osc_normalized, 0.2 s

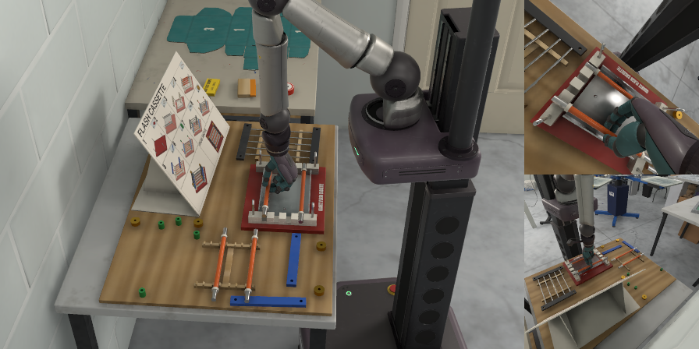R 347 -103 63, 53 -11 -84, -83 15 -54, 7, tips 15 36 124, 24 57 125, 6 58 125, -10 43 56, -22 41 51. Base. Camera 482 1424 1345, -6 -77 -63, -100 9 -1

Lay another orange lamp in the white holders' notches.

[-0.002, -0.003, -0.030, 0.000, 0.000, 0.000, 1.00, 0.000, 0.000, 0.000, 0.000, 0.000, 0.000, 0.000, 0.000, 0.000, 0.000, 0.000, 0.000, 0.000, 0.000, 0.000, 0.000, 0.000, 0.000]
